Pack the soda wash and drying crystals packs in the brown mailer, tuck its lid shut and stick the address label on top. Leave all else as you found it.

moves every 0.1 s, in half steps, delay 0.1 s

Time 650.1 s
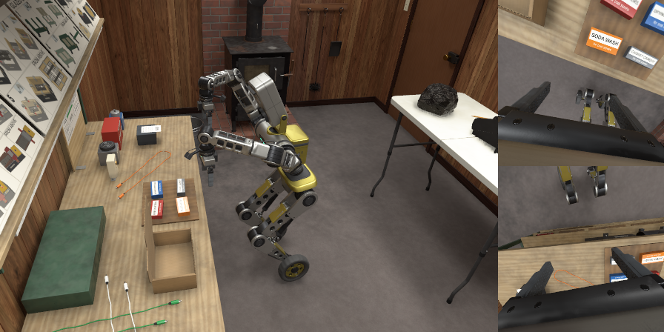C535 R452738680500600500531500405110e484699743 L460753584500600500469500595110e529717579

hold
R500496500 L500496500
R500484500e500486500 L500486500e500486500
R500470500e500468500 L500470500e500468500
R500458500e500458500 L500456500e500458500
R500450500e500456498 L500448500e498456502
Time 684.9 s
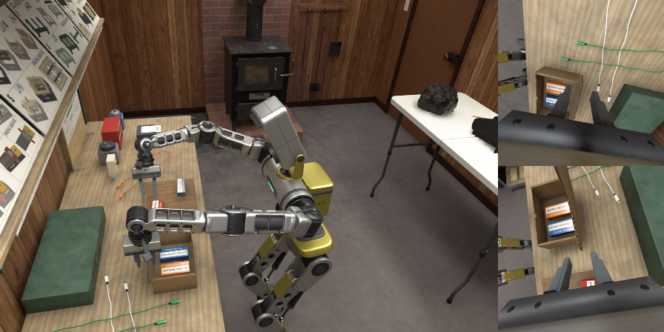C535 R402754549510587451402500481036e457714616 L420747457498600509402500481036e489709468

hold
hold
hold
R500510492 L500512504
R503520480 L498526510
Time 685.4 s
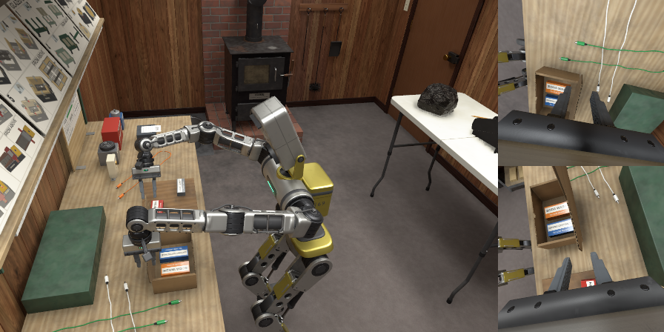C535 R402754549509587451402500481036e457714616 L420747456498600509402500481036e488710470

R505530470 L497538512
R506534466e495506484 L497544514
R505532470 L497540514
R505522478 L498530510
R502512490 L500516506
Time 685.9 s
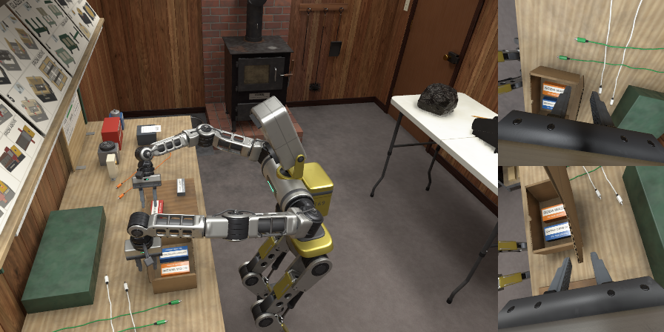C535 R404762542510587451402500481036e456716612 L419756460498600509402500481036e492709462

hold
hold
R500500500500500500464 L500500498500500500464
hold
L500500500
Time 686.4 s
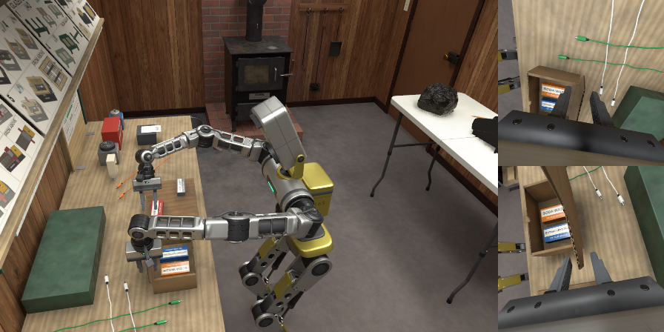C535 R404763541509587451402500481023e455717612 L419758460498600509402500481022e492710461

hold
hold
hold
R506500500500512500500 L504500502500488500500
R512500501498526500500 L510500504500476500500
R516500499498534500500 L514500505500468500500
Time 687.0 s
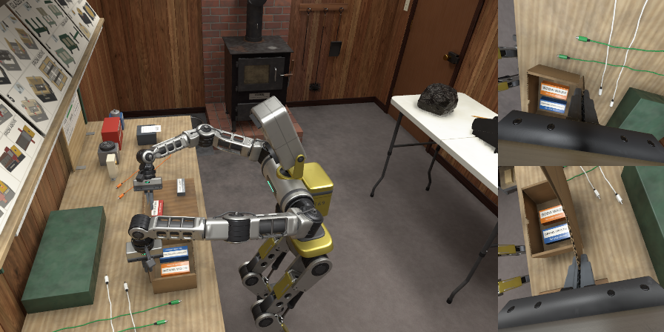C535 R405763541506587451401500487002e456716613 L420758460497600508403500475002e493709461

R518500499500536500500 L514500507500464498500
R518500497500536500500 L514500509500462498500
R518500497500536500500 L514500509500462498500
R518500495500536500500 L513500511500462498500
R518500493500538500500 L513500511500462500500
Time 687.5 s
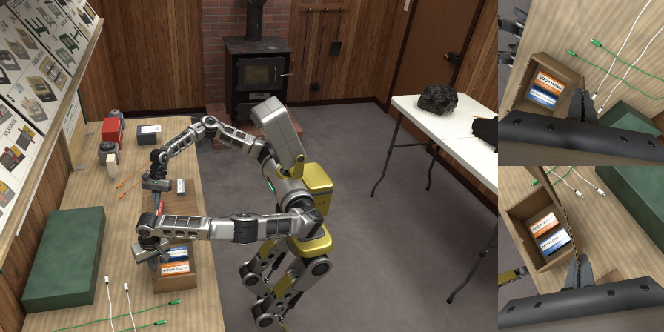C535 R409763541489587451402500521002e460711623 L424758462495600507417500445002e498704455

R516500491500538500500e514462501 L513500511500462500500e513492487
R516500491500536498500e514458493 L511500513500462498500
R516500491500536498500e513460487 L509500512500462498500
R517500489500536500500 L509500514500462500500
R515500489500538502500 L509500514500462500500
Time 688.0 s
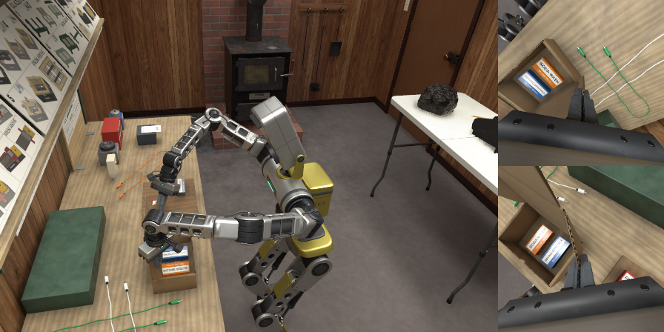C535 R414763539473586458416500554002e463701623 L427758465492600505441500419002e502701452

R515500487500538502500e507470474 L509500514500464500500e508494492
R515502487500536502500e501486480 L511502515500464502500e511498487
R517502487498536504500e497496480 L511502517502462504500
R517504487498536508500e499490474 L511504517502464508500
R517506485496534510500e504480464 L513506517502464510500
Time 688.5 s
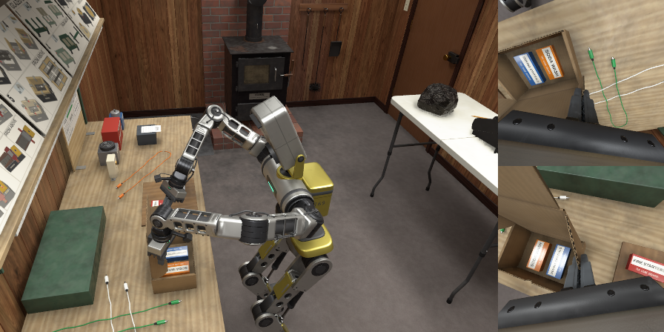C535 R418764536457585469439499580002e465695618 L429759469488599502473498404002e505699450

R517508485495534514500e506478458 L515508517501466514500e523494477
R519510487493532516500e504482456 L517508517501468516500e525498475
R519512487491530518500 L517510517503468520500
R519514489491530520500 L517514515503470522500e529494477
R519518489491526522500 L519516515503474524500e527504473
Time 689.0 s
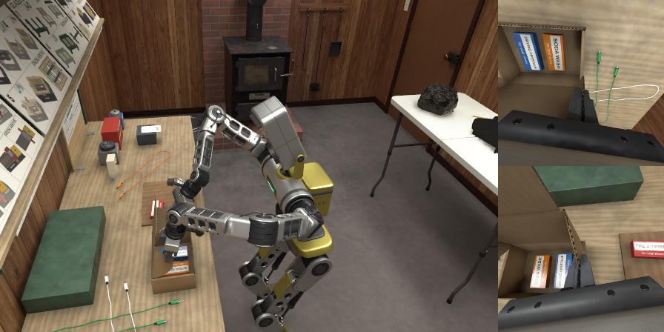C535 R423766532437575480466497594002e466690607 L434761473472596496504497400002e512696445

R518520491489522525500 L519520513501478528500e527512471
R518524495489518529500 L521524511500482532500e528520467
R518526497491512530500 L524526509500488532500e524528467
R516528501492506532500 L522528505496494532500e520534467
R514530505494500534500 L522530503494500534500e517536471
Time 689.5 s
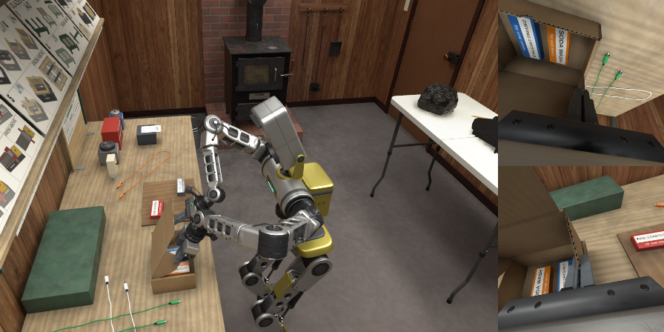C535 R428772531416553485482501598002e464694593 L439767476446584489520500402002e519699437

R512528505496496532500 L518528501493504530500e513542473
R510524504499496526500 L514524501493506522500e509546476
R506514502501498514500 L508514500495504512500e507530484
hold
hold
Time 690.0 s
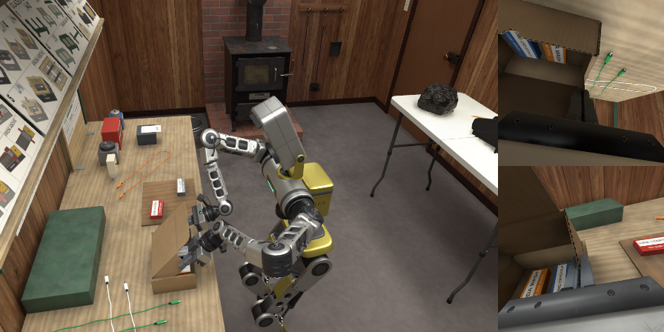C535 R430777532407532481479499598002e461703582 L443773477429569487517498402002e523709430

hold
L500500500500500500514
hold
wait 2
L502500500
L508492502
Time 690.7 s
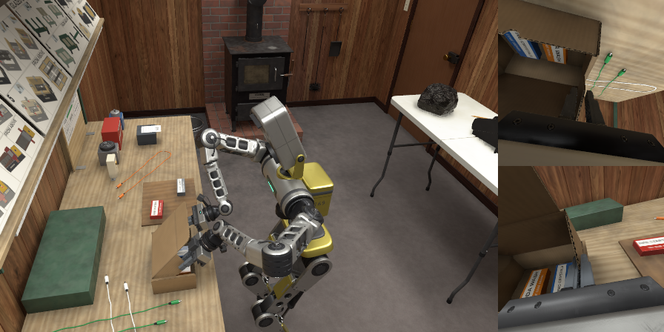C535 R430777532407532481479499598002e461703582 L443772477429569487517498401016e523709430

L518480503
L528470505
L534466506
L530470505
L520478501
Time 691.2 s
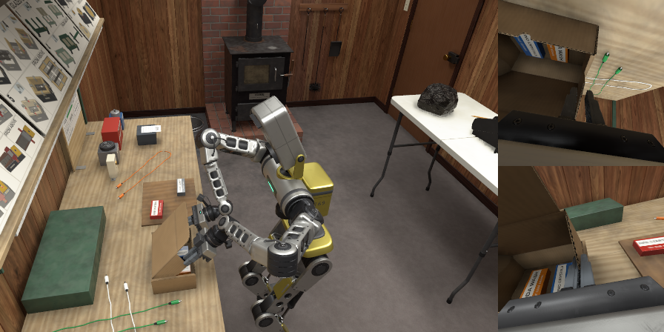C535 R430777532407532481479499598002e461703582 L448767478429569487517499401016e527708429

L507488482504500500500
L498496462506502500500
L490488451502508498500e549510480
L486476455498516494500e545498488
L483464475493524490500
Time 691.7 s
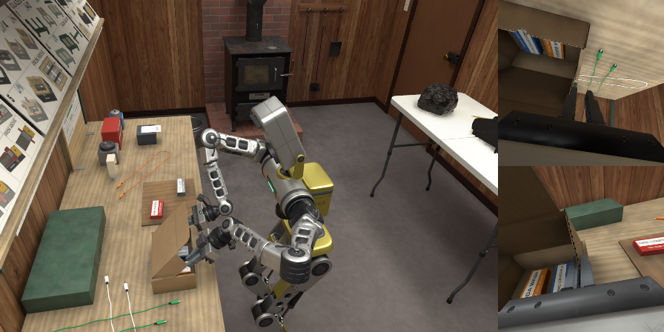C535 R430777532407532481480499598002e461703582 L450763471429570490515501401016e536709425

L480458493487528487500
L480452503483532487500
L482452505481532487500
L482452503483532489500
L482454503483532487500
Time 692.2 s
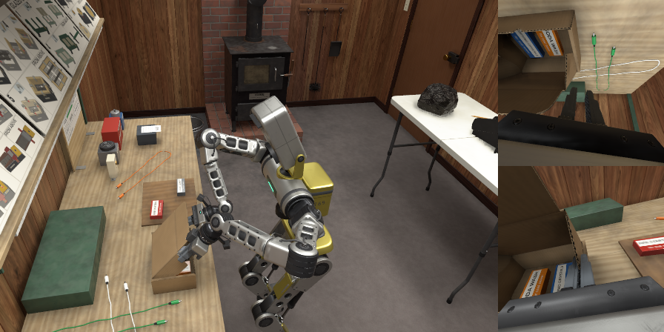C535 R430777532407532481480498598002e461703582 L445751469436577499488488401016e538703426

L482452503483532487500
L482454505483534487500
L482458507483534487500
L481464511483532487510
L483476523483532487500e464474530
